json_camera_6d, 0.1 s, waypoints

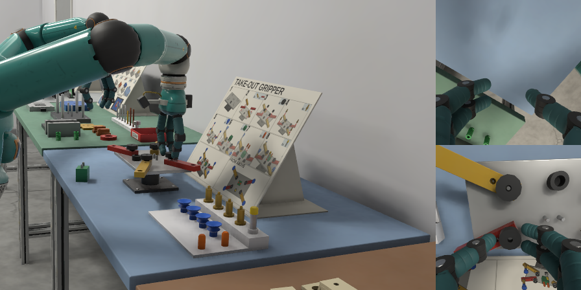R -109 13 1307, -5 98 20, -43 -20 88, 30, tips 0 -24 146, 12 23 147, -12 23 147. L -363 -125 1677, -5 98 19, -56 13 -82, 41, tips 0 30 145, 12 -29 146, -12 -29 146. Base. Camera 1217, 5 -98 -19
{"right": {"position": [-0.109, 0.013, 1.307], "rotation": [-0.900, 0.045, -0.434, -0.433, -0.198, 0.879], "gripper": 0.030, "thumb": [0.000, -0.024, 0.146], "index": [0.012, 0.023, 0.147], "middle": [-0.012, 0.023, 0.147]}, "left": {"position": [-0.363, -0.125, 1.677], "rotation": [0.824, 0.148, -0.547, -0.565, 0.129, -0.815], "gripper": 0.041, "thumb": [0.000, 0.030, 0.145], "index": [0.012, -0.029, 0.146], "middle": [-0.012, -0.029, 0.146]}, "base": [0.000, 0.000, 0.000]}

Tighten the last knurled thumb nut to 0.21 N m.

{"right": {"position": [-0.109, 0.014, 1.307], "rotation": [-0.736, 0.098, -0.670, -0.676, -0.176, 0.716], "gripper": 0.030, "thumb": [0.000, -0.024, 0.146], "index": [0.012, 0.024, 0.147], "middle": [-0.012, 0.023, 0.147]}, "left": {"position": [-0.362, -0.124, 1.677], "rotation": [0.824, 0.149, -0.547, -0.565, 0.128, -0.815], "gripper": 0.041, "thumb": [0.000, 0.029, 0.146], "index": [0.012, -0.029, 0.146], "middle": [-0.012, -0.028, 0.147]}, "base": [0.001, 0.000, 0.000]}
